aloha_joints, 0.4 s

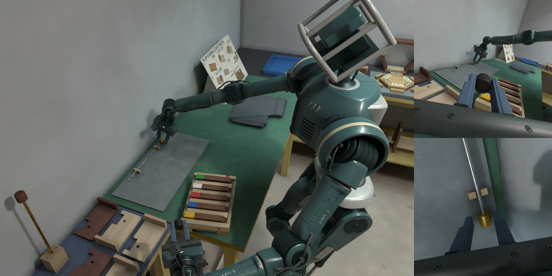R joints 70 14 -62 12 -122 59 -68, 686 -345 40, 28 -11 -95, 88 -37 31, 34. L joints 35 29 5 51 -69 100 -89, 538 288 196, 18 -98 1, -98 -18 -1, 25. Torso joints 422. Base. Camera 419 897 989, 3 -80 -60, -100 -1 -3
[0.610, 0.502, 0.080, 0.898, -1.204, 1.749, -1.557, 0.23, 1.220, 0.247, -1.085, 0.214, -2.136, 1.026, -1.191, 0.31, 0.422, 0.000, 0.000, 0.000]

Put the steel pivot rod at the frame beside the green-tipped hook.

[0.611, 0.502, 0.080, 0.894, -1.204, 1.750, -1.560, 0.00, 1.246, 0.177, -1.028, 0.057, -2.161, 0.974, -1.269, 0.31, 0.423, 0.000, 0.000, 0.000]
